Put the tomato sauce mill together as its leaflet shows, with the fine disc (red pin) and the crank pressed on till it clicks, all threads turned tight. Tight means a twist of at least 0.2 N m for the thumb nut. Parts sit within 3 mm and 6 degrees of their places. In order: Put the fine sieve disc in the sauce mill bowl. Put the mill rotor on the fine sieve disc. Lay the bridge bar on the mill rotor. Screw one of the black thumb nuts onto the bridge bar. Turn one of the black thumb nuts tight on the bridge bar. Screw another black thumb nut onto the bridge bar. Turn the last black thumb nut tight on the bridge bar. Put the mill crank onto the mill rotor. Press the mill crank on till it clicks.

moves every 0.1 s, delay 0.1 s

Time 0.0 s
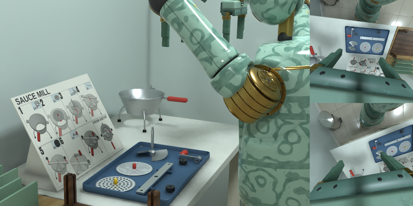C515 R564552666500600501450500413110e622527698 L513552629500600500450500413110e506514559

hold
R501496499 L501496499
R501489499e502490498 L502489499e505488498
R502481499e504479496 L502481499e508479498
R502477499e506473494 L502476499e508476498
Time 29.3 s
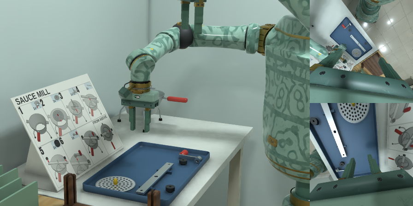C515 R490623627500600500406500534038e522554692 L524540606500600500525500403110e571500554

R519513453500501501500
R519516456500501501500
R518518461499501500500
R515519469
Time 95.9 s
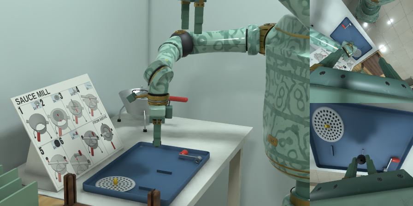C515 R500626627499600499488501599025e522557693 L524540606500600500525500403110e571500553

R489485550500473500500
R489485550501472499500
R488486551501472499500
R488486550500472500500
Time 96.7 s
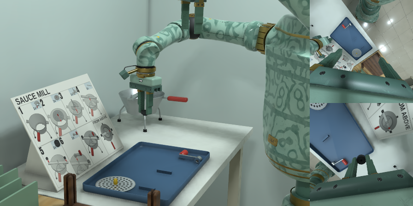C515 R489614671500600499417500556025e536546724 L524540606500600500525500403110e571500553

R489487549500473500500
R488487550501473500500
R488488550501473500500
R489488550500474500500
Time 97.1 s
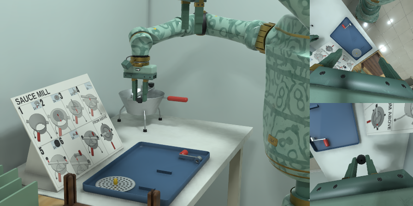C515 R483608693500600498402500518025e543544733 L524540606500600500525500403110e571500553

R489488550500476500500
R488489550501477500500
R488491550501478501500
R489492548501479501500
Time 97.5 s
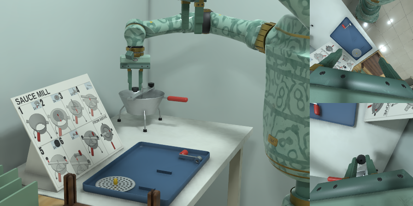C515 R478604712499600498401499488025e547544737 L524540606500600500525500403110e571500553

R490495542501481500500
R492499532501484500500
R495504520501487500500
R498508510501490500500
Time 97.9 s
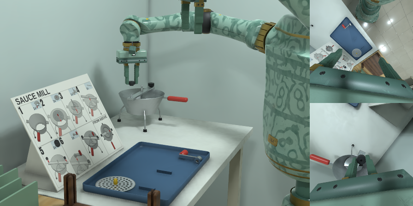C515 R474604727500600498407499463025e547544736 L524540606500600500525500403110e571500553

R499507504
R500506501500498501500
R500504500
R501502499500500500500
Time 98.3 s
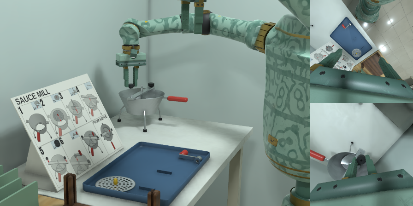C515 R474607728499600498409499459025e547545736 L524540606500600500525500403110e571500553

hold
hold
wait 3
R500501500
R500503500
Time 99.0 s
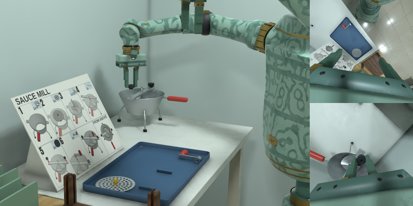C515 R474607728499600498409499459025e546545736 L524540606500600500525500403110e571500553

R501504500
R501505500
R501505501
R501505501
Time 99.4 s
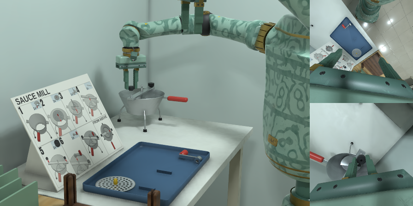C515 R474610728499600498409499459025e546546736 L524540606500600500525500403110e571500553

R501505500500501500500
R501505500
R501504500
R501504500
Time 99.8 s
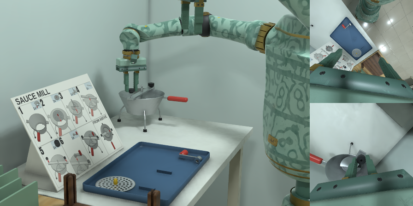C515 R474612728499600498409499460025e546547736 L524540606500600500525500403110e571500553

R500505500
R500505500
R500505499
R501505500
